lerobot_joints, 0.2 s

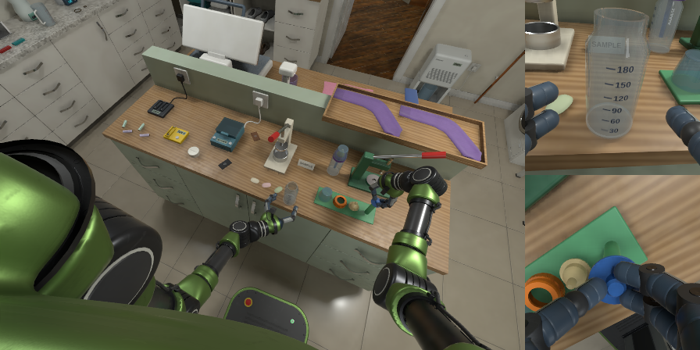R joints 10 22 72 36 -80 108, 630 -258 127, 0 -3 -100, -50 -86 3, 7, tips 0 -13 145, 12 10 147, -12 12 147. L joints -7 -13 74 104 -45 -20, 514 85 69, 95 -17 -26, -18 -98 0, 81, tips 0 50 146, 12 -48 147, -12 -48 147. Torso joints 817. Base. Camera 97 24 948, 50 19 -85, 35 -94 0
{"right_j1.pos": 10.1, "right_j2.pos": 22.3, "right_j3.pos": 71.8, "right_j4.pos": 36.2, "right_j5.pos": -80.4, "right_j6.pos": 108.0, "right_grip.pos": 5, "right_thumb_x.pos": 0.0, "right_thumb_y.pos": -12.7, "right_thumb_z.pos": 145.1, "right_index_x.pos": 11.5, "right_index_y.pos": 9.9, "right_index_z.pos": 146.7, "right_middle_x.pos": -11.5, "right_middle_y.pos": 12.2, "right_middle_z.pos": 146.9, "left_j1.pos": -6.7, "left_j2.pos": -12.8, "left_j3.pos": 73.8, "left_j4.pos": 103.8, "left_j5.pos": -45.1, "left_j6.pos": -20.3, "left_grip.pos": 65, "left_thumb_x.pos": 0.0, "left_thumb_y.pos": 50.1, "left_thumb_z.pos": 145.7, "left_index_x.pos": 11.5, "left_index_y.pos": -48.3, "left_index_z.pos": 146.5, "left_middle_x.pos": -11.5, "left_middle_y.pos": -48.3, "left_middle_z.pos": 146.5, "t1.pos": 816.9, "forward.pos": 0.0, "left.pos": 0.0, "turn_left.pos": 0.0}

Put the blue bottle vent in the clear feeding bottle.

{"right_j1.pos": 10.2, "right_j2.pos": 22.3, "right_j3.pos": 72.3, "right_j4.pos": 36.0, "right_j5.pos": -80.9, "right_j6.pos": 108.3, "right_grip.pos": 0, "right_thumb_x.pos": 0.0, "right_thumb_y.pos": -2.1, "right_thumb_z.pos": 140.4, "right_index_x.pos": 11.5, "right_index_y.pos": 1.3, "right_index_z.pos": 143.0, "right_middle_x.pos": -11.5, "right_middle_y.pos": 3.4, "right_middle_z.pos": 143.6, "left_j1.pos": -6.8, "left_j2.pos": -12.1, "left_j3.pos": 72.4, "left_j4.pos": 105.0, "left_j5.pos": -45.3, "left_j6.pos": -21.9, "left_grip.pos": 65, "left_thumb_x.pos": 0.0, "left_thumb_y.pos": 50.4, "left_thumb_z.pos": 145.7, "left_index_x.pos": 11.5, "left_index_y.pos": -48.5, "left_index_z.pos": 146.7, "left_middle_x.pos": -11.5, "left_middle_y.pos": -48.5, "left_middle_z.pos": 146.7, "t1.pos": 816.8, "forward.pos": 0.0, "left.pos": -0.1, "turn_left.pos": 0.0}
